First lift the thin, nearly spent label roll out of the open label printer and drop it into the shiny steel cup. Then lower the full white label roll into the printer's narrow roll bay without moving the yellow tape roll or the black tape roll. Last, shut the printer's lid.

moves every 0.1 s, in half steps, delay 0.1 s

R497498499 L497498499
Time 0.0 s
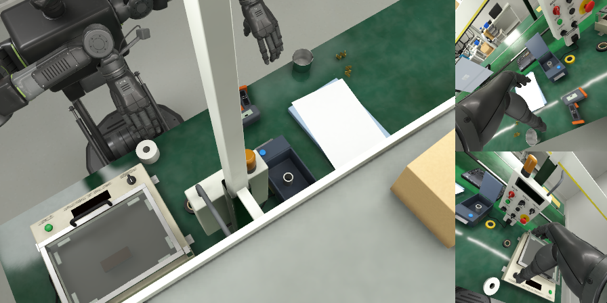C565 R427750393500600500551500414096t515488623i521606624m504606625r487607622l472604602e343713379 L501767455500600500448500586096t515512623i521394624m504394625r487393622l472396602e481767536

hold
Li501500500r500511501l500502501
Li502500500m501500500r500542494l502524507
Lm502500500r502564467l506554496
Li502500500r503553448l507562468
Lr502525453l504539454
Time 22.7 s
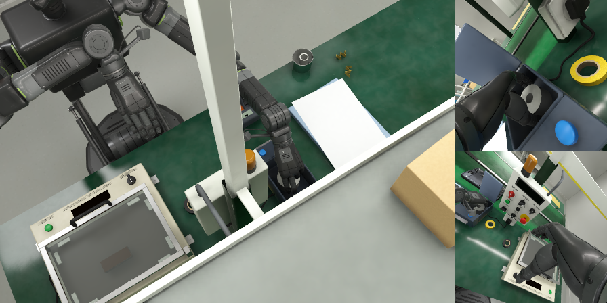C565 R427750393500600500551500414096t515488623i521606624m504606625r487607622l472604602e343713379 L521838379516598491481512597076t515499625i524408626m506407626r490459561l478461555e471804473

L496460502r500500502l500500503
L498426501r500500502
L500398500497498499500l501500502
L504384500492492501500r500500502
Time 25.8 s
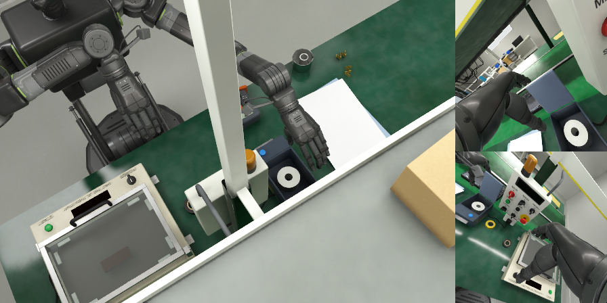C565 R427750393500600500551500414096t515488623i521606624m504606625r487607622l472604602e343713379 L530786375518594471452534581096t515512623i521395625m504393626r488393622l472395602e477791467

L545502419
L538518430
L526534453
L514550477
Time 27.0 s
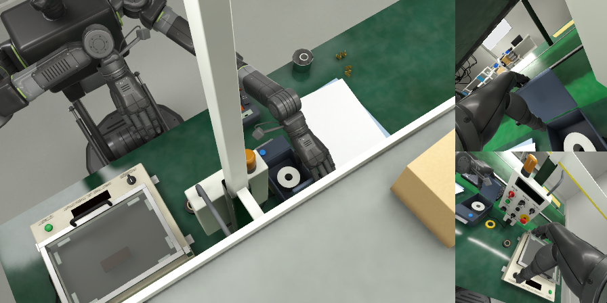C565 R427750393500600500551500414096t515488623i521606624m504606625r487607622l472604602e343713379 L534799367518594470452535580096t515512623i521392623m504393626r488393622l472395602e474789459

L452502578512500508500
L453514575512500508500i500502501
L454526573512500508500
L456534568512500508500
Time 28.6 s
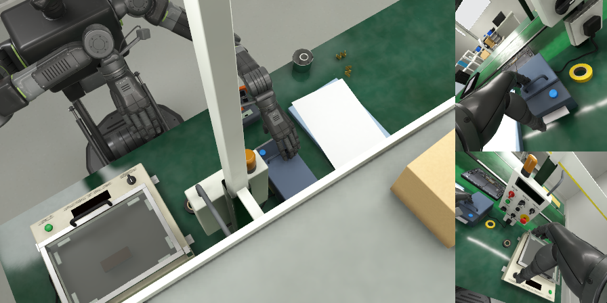C565 R427750393500600500551500414096t515488623i521606624m504606625r487607622l472604602e343713379 L513823402506599490449511585096t515512623i521396625m504393626r488393622l472395602e472810493

hold
L498498501
Li500498499
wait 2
Li500497499
hold
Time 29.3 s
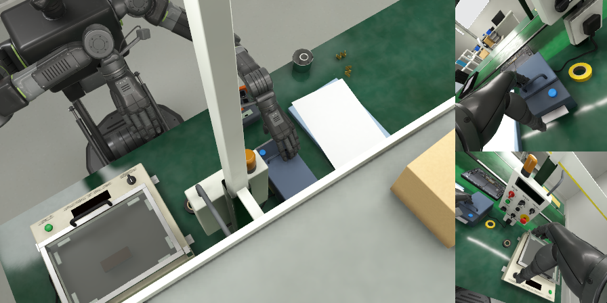C565 R427750393500600500551500414096t515488623i521606624m504606625r487607622l472604602e343713379 L513824402505599491449511585096t515512623i521396625m504393626r488393622l472395602e472810493

L496496502i500496499
L498480501i500499500
L498460501
L492434507
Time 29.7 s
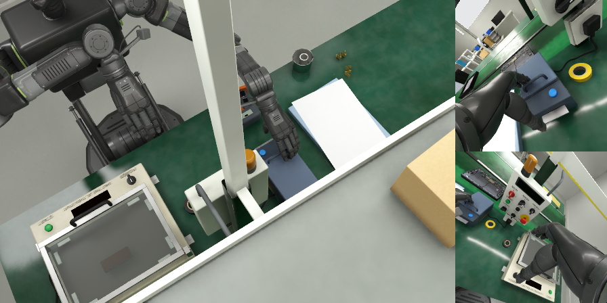C565 R427750393500600500551500414096t515488623i521606624m504606625r487607622l472604602e343713379 L513822402505599491449511585096t515512623i521393624m504393626r488393622l472395602e472810493

L485418517i500501500
L476412536
L468420550
L464434556
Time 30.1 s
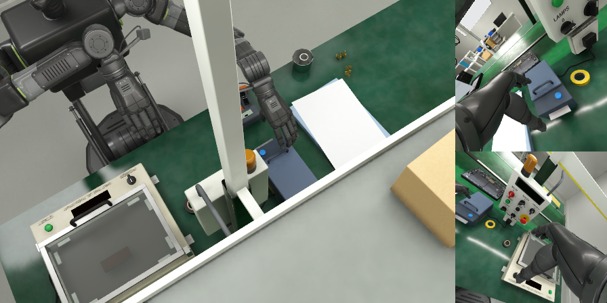C565 R427750393500600500551500414096t515488623i521606624m504606625r487607622l472604602e343713379 L510807406505599490449511585096t515512623i521398625m504393626r488393622l472395602e475805493

L467444552
L473460539
L481472527
L488484513
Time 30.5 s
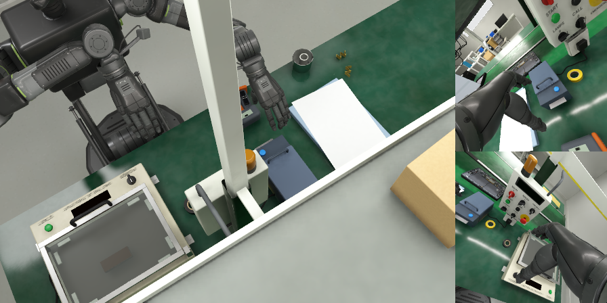C565 R427750393500600500551500414096t515488623i521606624m504606625r487607622l472604602e343713379 L505797416506599490449511585096t515512623i521399626m504393626r488393622l472395602e478803498

hold
hold
hold
hold
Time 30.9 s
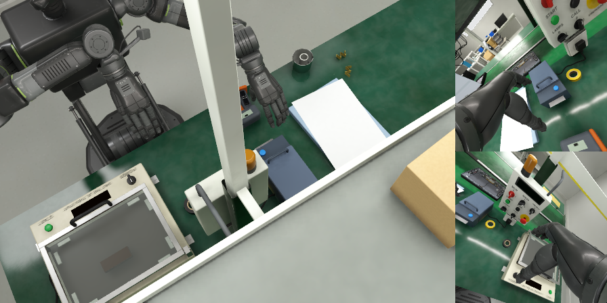C565 R427750393500600500551500414096t515488623i521606624m504606625r487607622l472604602e343713379 L504796417505599491449511585096t515512623i521399626m504393626r488393622l472395602e478802499

hold
hold
hold
hold
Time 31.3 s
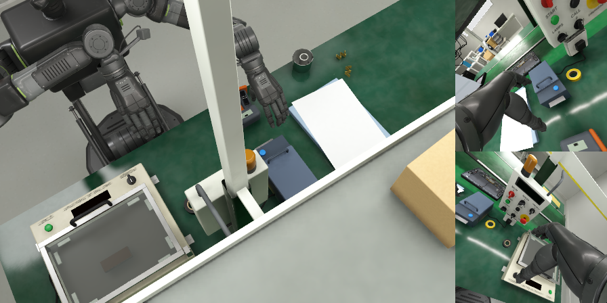C565 R427750393500600500551500414096t515488623i521606624m504606625r487607622l472604602e343713379 L504796417505599491449511585096t515512623i521399626m504393626r488393622l472395602e478802499

hold
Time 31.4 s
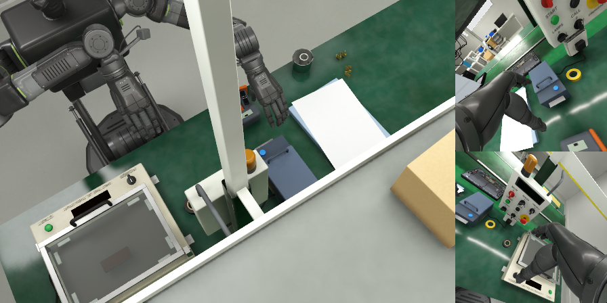C565 R427750393500600500551500414096t515488623i521606624m504606625r487607622l472604602e343713379 L504796417505599491449511585096t515512623i521399626m504393626r488393622l472395602e478802499

hold
hold
hold
hold
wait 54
done
